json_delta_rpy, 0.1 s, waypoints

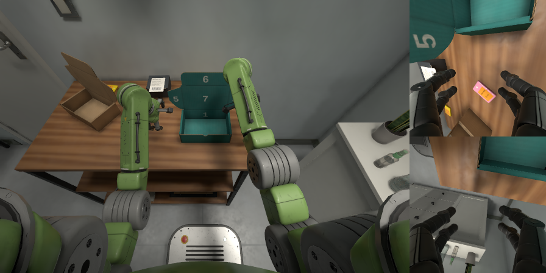R 538 -193 924, -10 -36 -93, 97 15 -17, 79, tips 18 -48 146, 18 47 146, -18 48 146, -18 -48 147. L 587 210 916, 48 1 -88, -87 6 -48, 82, tips 18 49 146, 18 -49 147, -18 -49 147, -18 49 147. Base. Head 0 56. Camera 104 0 1479, 56 0 -83, 0 -100 0

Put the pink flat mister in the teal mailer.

{"right": {"position": {"x": 0.2, "y": -0.3, "z": -0.3}, "rotation": {"roll": 0.0, "pitch": 0.1, "yaw": 0.0}, "thumb": {"thumb_x": 0.0, "thumb_y": -0.2, "thumb_z": 0.0}, "index": {"index_x": 0.0, "index_y": 0.4, "index_z": 0.0}, "middle": {"middle_x": 0.0, "middle_y": 0.4, "middle_z": 0.0}, "ring": {"ring_x": 0.0, "ring_y": -0.3, "ring_z": -0.1}}, "left": {"position": {"x": 11.0, "y": 25.2, "z": -2.4}, "rotation": {"roll": 9.1, "pitch": 7.9, "yaw": -22.0}, "grip": 0.66, "index": {"index_x": 0.0, "index_y": -0.3, "index_z": 0.0}, "middle": {"middle_x": 0.0, "middle_y": -0.3, "middle_z": 0.0}, "ring": {"ring_x": 0.0, "ring_y": 0.2, "ring_z": 0.0}}, "base": {"forward": -0.2, "left": 0.1, "turn_left": 0.0}, "head": {"pan": 1.0, "tilt": 0.1}}
